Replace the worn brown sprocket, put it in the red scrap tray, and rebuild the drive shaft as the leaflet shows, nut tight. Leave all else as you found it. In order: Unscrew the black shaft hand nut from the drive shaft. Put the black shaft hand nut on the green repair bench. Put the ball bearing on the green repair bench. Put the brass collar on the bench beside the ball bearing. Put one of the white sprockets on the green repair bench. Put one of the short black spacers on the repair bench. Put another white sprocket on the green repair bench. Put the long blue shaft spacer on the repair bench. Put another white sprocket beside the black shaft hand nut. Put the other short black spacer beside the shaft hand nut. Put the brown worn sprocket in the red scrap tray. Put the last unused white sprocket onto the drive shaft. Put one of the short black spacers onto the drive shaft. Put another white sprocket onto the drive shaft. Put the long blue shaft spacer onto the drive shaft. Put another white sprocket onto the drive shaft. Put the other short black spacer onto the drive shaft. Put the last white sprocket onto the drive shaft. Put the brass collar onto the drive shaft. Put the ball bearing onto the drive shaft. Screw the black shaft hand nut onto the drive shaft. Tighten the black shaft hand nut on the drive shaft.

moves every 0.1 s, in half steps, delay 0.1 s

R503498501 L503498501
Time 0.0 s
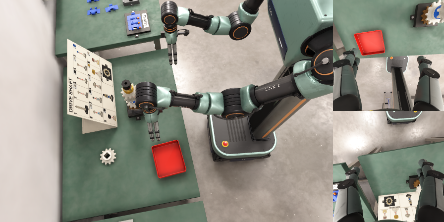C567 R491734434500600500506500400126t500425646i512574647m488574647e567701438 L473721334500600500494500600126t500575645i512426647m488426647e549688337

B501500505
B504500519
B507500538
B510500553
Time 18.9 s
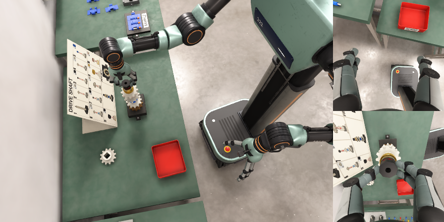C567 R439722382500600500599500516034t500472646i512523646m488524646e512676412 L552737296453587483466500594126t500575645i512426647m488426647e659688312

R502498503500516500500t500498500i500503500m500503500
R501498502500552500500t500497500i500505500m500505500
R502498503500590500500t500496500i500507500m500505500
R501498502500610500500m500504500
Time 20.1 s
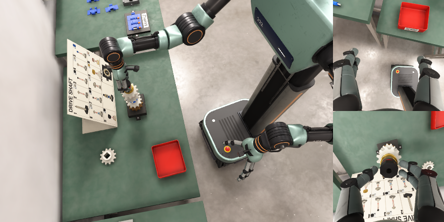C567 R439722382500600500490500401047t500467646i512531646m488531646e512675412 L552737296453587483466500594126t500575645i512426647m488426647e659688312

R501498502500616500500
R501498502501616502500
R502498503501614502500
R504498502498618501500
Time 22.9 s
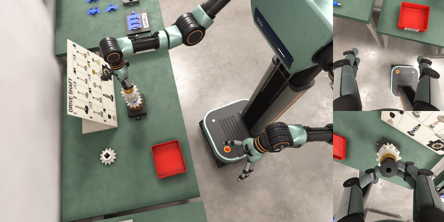C567 R439722382500600500429500571033t500474645i512524646m488524646e512676412 L552737296453587483466500594126t500575645i512426647m488426647e659687312

R502498503500382500500t500512497i500491498m500492498
R502498503500384500500i500492498
R502498503500384500500t500511497
R502498503500384500500t500510497i500492498m500493498
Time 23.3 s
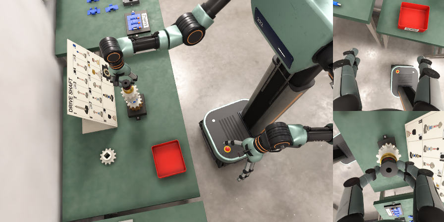C567 R439722382500600500400500494033t500474645i512525646m488524646e512675412 L552737296453587483466500594126t500575645i512426647m488426647e659688312

R502498503500384500500i500493498
R504498502500384500500
R504498502500386500500t500509497
R504498502502382499500
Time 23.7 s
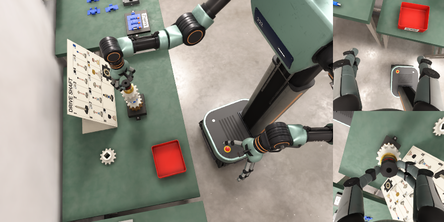C567 R439722382499600500437500422033t500474645i512525646m488524646e512676413 L552737296453587483466500594126t500575645i512426647m488426647e659688312

R504498502502382499500t500510497i500492498m500492498
R504498502500384500500
R504498502500386500500i500491498m500491498
R504498502500382500500
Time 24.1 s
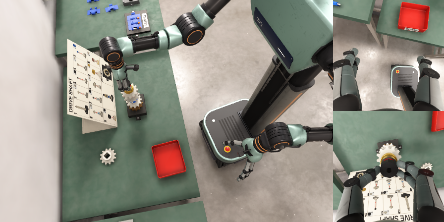C567 R439722382500600500516500401033t500474645i512525646m488525646e512676413 L552737296453587483466500594126t500575645i512426647m488426647e659688312

R506498501502382499500
R506498501502382499500i500492498
R504498502500384500500
R505498504500384500500
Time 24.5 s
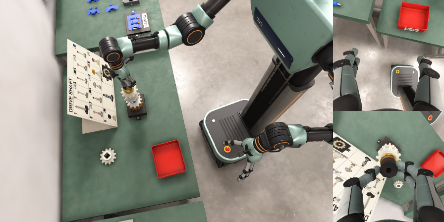C567 R439722382500600500584500446033t500474645i512524646m488524646e512675412 L552737296453587483466500594126t500575645i512426647m488426647e659687312

R505498504500392500500
R505498504500428500500
hold
hold
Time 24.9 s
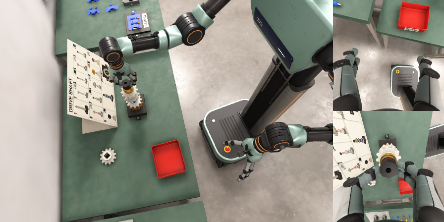C567 R439722382500600500599500514033t500473645i512524646m488523646e512675413 L552737296453587483466500594126t500575645i512426647m488426647e659687312

Ri500494498m500494498
R502498503500500500500
hold
hold
hold
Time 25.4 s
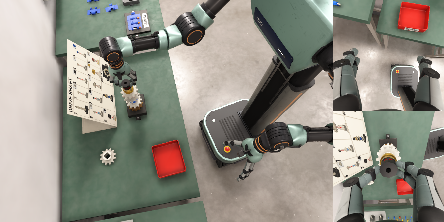C567 R439722382500600500599500517033t500473645i512524646m488523646e512675413 L552737296453587483466500594126t500575645i512426647m488426647e659687312

R505498504500504500500t500510498i500495499m500494499
R503498505500508500500t500504499i500498499m500498499
R503498505502508499500t500499500i500501500m500501500
R503498505502516499500t500498500i500502500m500502500
R503498505500552500500t500497500i500503500m500503500
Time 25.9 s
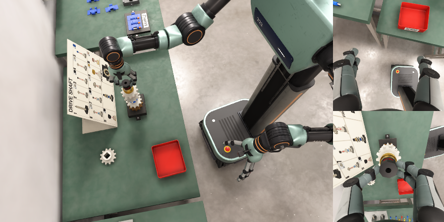C567 R439722382500600500599500513035t500472646i512524646m488524646e511675413 L552737296453587483466500594126t500575645i512426647m488426647e659688312

R503498505500592500500t500497500i500505500m500504500
R502498503500612500500t500497499i500505500m500505500
R501498502501614502500m500505500
R502498499501616502500t500499500i500503500
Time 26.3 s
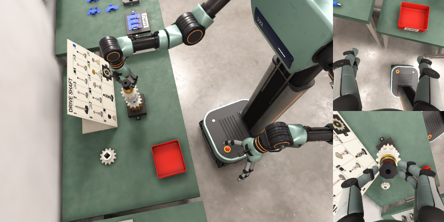C567 R439722382500600500592500460043t500468646i512529646m488528646e512676413 L552737297453587483466500594126t500575645i512426647m488426647e659688312

R502498499500614500500
R503498501498618501500
R501498502498616501500
R502498503500616500500
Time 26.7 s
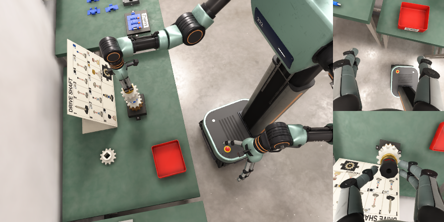C567 R439722382500600500531501405047t500467645i512531646m488531646e512676413 L552737296453587483466500594126t500575645i512426647m488426647e659688312

R501496502500618500500
R501498502500614500500
R503498501498616501500
R501498502498618501500
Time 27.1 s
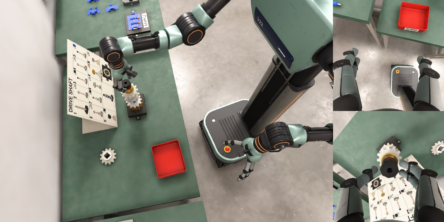C567 R439722382500600501450501413047t500467645i512531646m488531646e512675412 L552737296453587483466500594126t500575645i512426647m488426647e659688312

R502498503500616500500
R502498503500616500500
R503498501500614500500
R503498501500614500500
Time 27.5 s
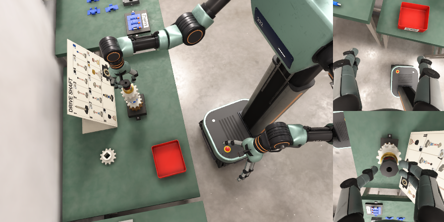C567 R439722382500600501402500480047t500467645i512531646m488531646e512676413 L552737296453587483466500594126t500575645i512426647m488426647e659688312

R501496502498616501500
R501498502498618501500
R501500502500616500500
R501498502500616500500
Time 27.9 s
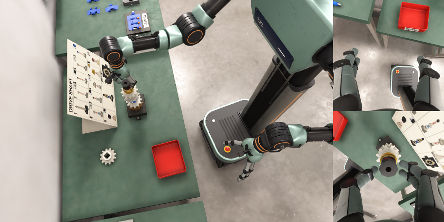C567 R439722382500600500419500559047t500467645i512531646m488531646e512676413 L552737296453587483466500594126t500575645i512426647m488426647e659688312

R503498501500616500500
R504498502500618500500
R504498502500614500500t500504500i500497500m500496500
R502498503500618500500t500505500i500496500
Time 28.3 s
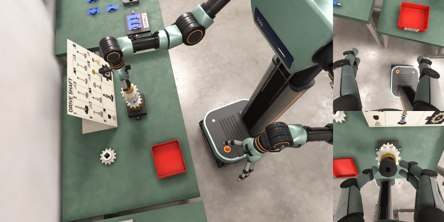C567 R439722382500600500489500599047t500467645i512531646m488531646e512675413 L552737296453587483466500594126t500575645i512426647m488426647e659688312

R501498502500608500500t500505500
R501498502500566500500t500499500i500496501m500496501
R502498503500520500500t500499500i500496501m500496501
R500498504500498500500i500496500m500496500
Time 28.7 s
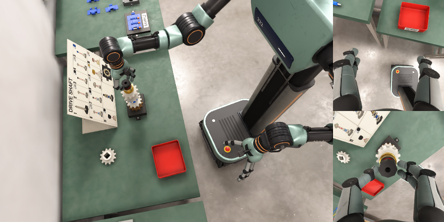C567 R439722382500600500556500583040t500470646i512528646m488527646e512675413 L552737296453587483466500594126t500575645i512426647m488426647e659688312

R500498504500486500500t500505499i500499499m500499499
R501498502500448500500t500512497i500495498m500495498
R503498501500410500500t500518495i500491497m500491497
R504498502500390500500t500520493i500488496m500488496
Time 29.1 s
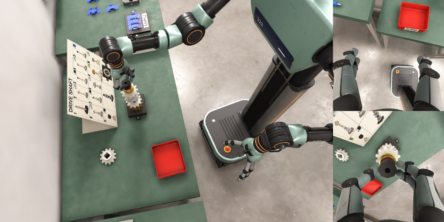C567 R439722382500600500542500591036t500471645i512524646m488524646e511675413 L552737296453587483466500594126t500575645i512426647m488426647e659688312

R505498504500384500500t500518495i500489497
R505496504500382500500i500488497m500488497
R505496504500382500500i500489497
R505498504500382500500t500516495m500489497
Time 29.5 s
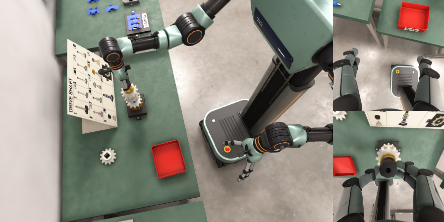C567 R439722382500600501465500594033t500473645i512523646m488523646e512675412 L552737296453587483466500594126t500575645i512426647m488426647e659687312

R505498504500380500500t500515495i500490497
R503498505500380500500t500514496i500490498m500490498
R503498505499384498500t500513496i500491498
R503498505499382498500
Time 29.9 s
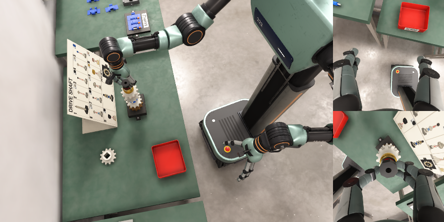C567 R439722382499600500407499536033t500473645i512524646m488523646e512676412 L552737296453587483466500594126t500575645i512426647m488426647e659687312

R503498505500382500500m500490497
R503498505500382500500t500512497
R503498505500382500500t500511497i500491498m500491497
R503498505502382499500
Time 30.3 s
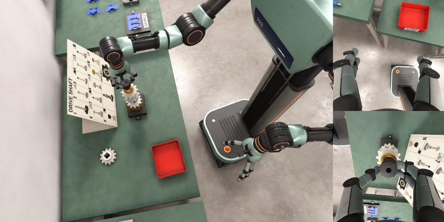C567 R439721382500600500411500455033t500474645i512524646m488524646e512676413 L552737296453587483466500594126t500575645i512426647m488426647e659688312

R503498505502382499500
R503498505500382500500t500510497i500491498
R503498505500384500500
R503498505500384500500
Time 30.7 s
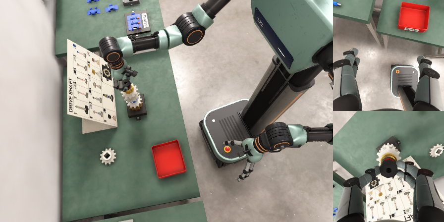C567 R439721382500600500474500403033t500474645i512524646m488524646e512676413 L552737296453587483466500594126t500575645i512426647m488426647e659688312

R503498505502386499500
R503498505502384499500
R505498504500382500500
R505498504500384500500
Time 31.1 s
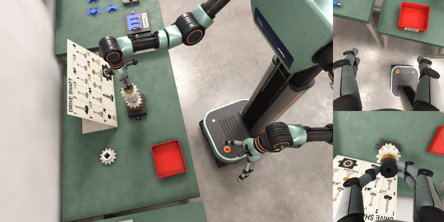C567 R439721382500600500555500417033t500474645i512524646m488524646e511675413 L552737296453587483466500594126t500575645i512426647m488426647e659688312

R505498504500384500500
R505498504500384500500
R503498505500392500500
R503498505501430502500t500512497m500492498
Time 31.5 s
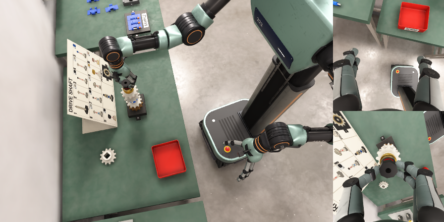C567 R439721382500600500599500485033t500473645i512523646m488523646e512675413 L552737296453587483466500594126t500575645i512426647m488426647e659687312

R503498505501472502500
hold
hold
R502498503500504500500t500510498i500495499m500494499
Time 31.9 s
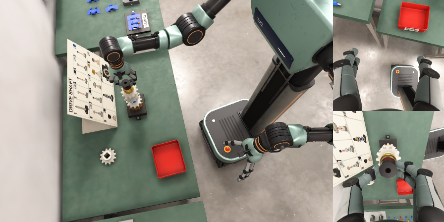C567 R439721382500600500599500516033t500472645i512523646m488523646e512676413 L552737296453587483466500594126t500575645i512426647m488426647e659687312

R502498503500506500500t500503499i500498499m500498499
R502498503500508500500t500499500i500501500m500501500
R502498503500514500500t500498500i500502500m500502500
R502498503500552500500t500497500i500504500m500503500
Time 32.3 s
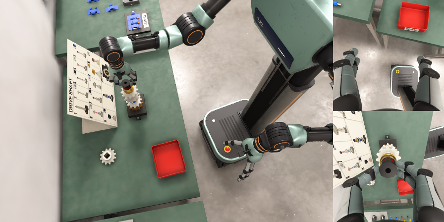C567 R439721382500600500599500513035t500471646i512523646m488524646e512675412 L552737296453587483466500594126t500575645i512426647m488426647e659688312

R502498503500590500500t500496500i500505500m500504500
R504498502500612500500
R503498501498616501500t500499500
R503498501498616501500i500503500m500503500
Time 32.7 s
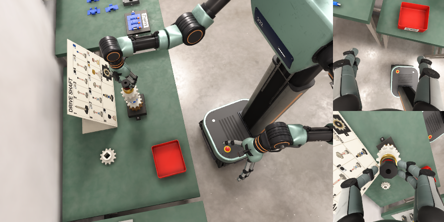C567 R439721382500600501592500460043t500467646i512528646m488528646e512675413 L552737296453587483466500594126t500575645i512426647m488426647e659688312

R501498502500616500500
R501498502500614500500
R501498502500618500500m500502501
R503498501498618501500
